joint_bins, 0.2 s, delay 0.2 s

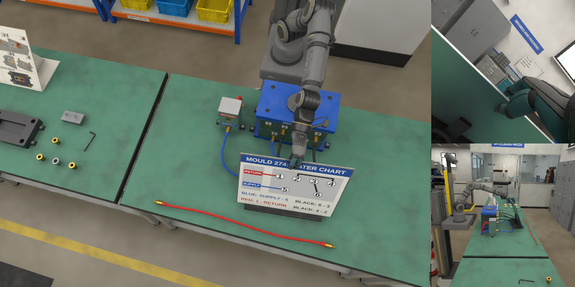R joints -39 28 -34 85 -3 10 21, 668 115 265, 42 -1 -91, 91 -1 42, 0, tips 12 34 104, 18 44 105, 1 46 106. Torso joints 582. Base. Camera 1067 21 1268, -37 -17 -91, -27 96 -7

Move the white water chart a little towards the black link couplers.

111 135 108 131 126 130 145 0 128 128 128 128 128 128 128 128 128 128 128 128 128
